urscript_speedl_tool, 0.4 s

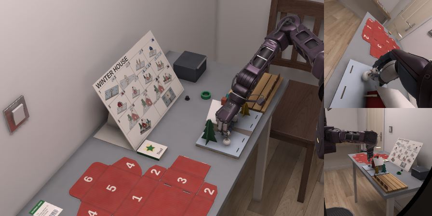R 179 1163 1280, -6 100 -3, -74 -6 -67, 13, tips 12 24 104, 21 50 106, 6 49 106, -8 34 51, -18 34 46. Base. Camera 1242, -3 63 78, 100 5 0

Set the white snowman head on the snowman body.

speedl(in_tool([0.000, -0.001, 0.009, 0.00, 0.00, 0.00]), a=5)
rq_move(255)
set_thumb([0.000, 0.000, 0.000])
set_index([0.000, 0.000, 0.000])
set_middle([0.000, 0.000, 0.000])
set_ring([0.000, 0.000, 0.000])
set_little([0.000, 0.000, 0.000])
set_base([0.000, 0.000, 0.000])
